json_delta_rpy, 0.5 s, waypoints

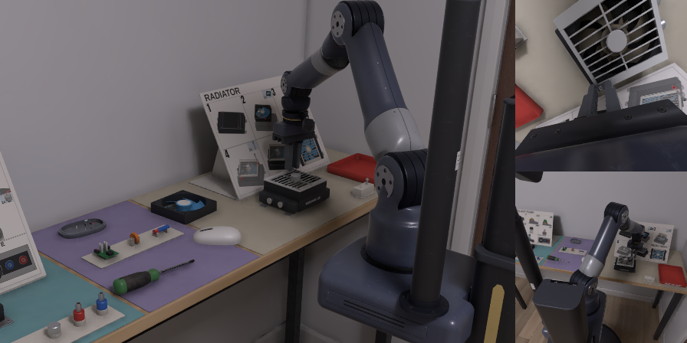R 511 -260 79, 0 0 -100, 27 96 0, 15. Base. Camera -452 1210 692, 56 -76 -34, -80 -60 3

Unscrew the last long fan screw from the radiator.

{"arm": {"position": {"x": 0.4, "y": -0.8, "z": -0.4}, "grip": 0.00}, "base": {"forward": -0.1, "left": 0.1, "turn_left": 0.0}}
